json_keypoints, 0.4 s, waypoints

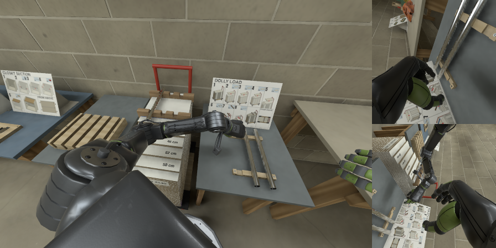R 384 -164 385, 64 45 -63, -44 88 17, 57, tips 15 11 124, 21 83 125, 3 82 126, -12 82 122, -28 84 110. L 538 124 152, 52 29 -81, -48 88 0, 30, tips 15 -16 124, 15 -77 125, 7 -43 74, -10 -40 66, -21 -39 59. Base. Head 39 46. Camera 84 50 635, 54 44 -72, 63 -78 0
{"right": {"points": [307.6, -218.0, 460.1, 401.0, -198.1, 377.9, 366.9, -130.8, 391.3], "thumb": [15.5, 10.7, 124.3], "index": [21.3, 82.7, 125.4], "middle": [3.4, 82.0, 125.8], "ring": [-12.4, 82.4, 121.8], "little": [-27.6, 84.4, 109.5]}, "left": {"points": [475.7, 89.5, 248.6, 525.7, 145.6, 151.9, 549.7, 102.2, 151.7], "thumb": [15.1, -15.8, 124.0], "index": [15.2, -77.5, 125.4], "middle": [6.7, -43.4, 74.3], "ring": [-9.6, -40.4, 66.0], "little": [-21.2, -38.8, 59.5]}, "base": [0.0, 0.0, 0.000], "head": [0.680, 0.799]}

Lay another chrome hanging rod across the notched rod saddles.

{"right": {"points": [307.7, -218.7, 460.0, 401.1, -198.9, 377.8, 366.9, -131.3, 391.2], "thumb": [15.6, 10.2, 124.5], "middle": [3.4, 82.2, 125.8], "ring": [-12.3, 82.6, 121.8], "little": [-27.1, 83.8, 109.5]}, "left": {"points": [517.5, -28.7, 205.2, 565.9, 28.7, 108.2, 591.5, -14.8, 108.4], "thumb": [15.1, -15.9, 124.0], "middle": [6.7, -43.4, 74.4], "ring": [-9.6, -40.4, 66.1], "little": [-21.1, -38.8, 59.5]}, "base": [-0.1, 0.1, 0.001]}
